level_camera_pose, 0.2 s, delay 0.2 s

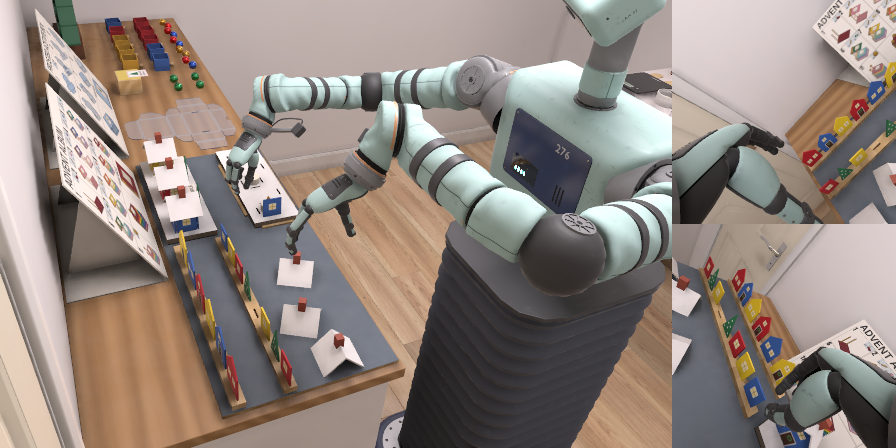R -141 702 1034, -3 100 -5, -60 -6 -80, 6, tips 12 26 104, 13 53 106, 6 37 62. L 23 566 711, 0 100 0, 91 0 42, 81, tips 13 10 103, 18 -89 104, 3 -90 105. Base. Camera 849, 5 60 80, 100 -8 0
R465675509497600495440494420006t500500500i500500500m500500500 L506642428500600500591500542081t500500500i500500500m500500500 B500500500

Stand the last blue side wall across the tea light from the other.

R460679502495600496420494441006i500501500
